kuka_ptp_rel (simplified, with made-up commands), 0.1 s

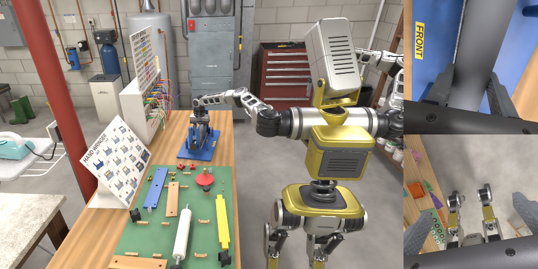R joints 123 27 -94 96 -60 97 -110, 396 -80 361, 0 0 -100, 0 -100 0, 110. L joints 90 14 113 50 74 72 111, 482 545 75, 0 0 -100, 13 99 0, 43. Torso joints 422. Base. Camera -823 382 833, 86 10 -50, 10 -99 -4

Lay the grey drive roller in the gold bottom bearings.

L: GRIP(31.6)
